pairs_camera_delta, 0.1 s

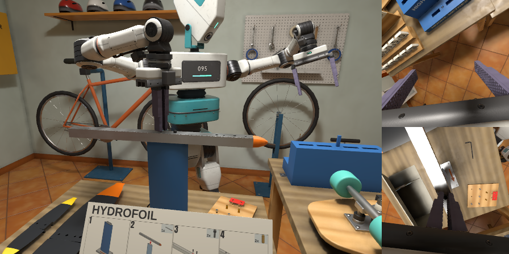R -87 -2 677, -1 96 28, 65 -20 74, 9. L 542 -165 995, 22 98 0, -81 18 55, 128. Base. Camera 588, 1 -96 -27

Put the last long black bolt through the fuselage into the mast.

R: position x=+2 y=+2 z=+0 rotation rx=-0.6 ry=+0.1 rz=-0.1 grip=-9 | L: position x=+0 y=+0 z=-1 | base forward=+0 left=+0 turn_left=+0.0
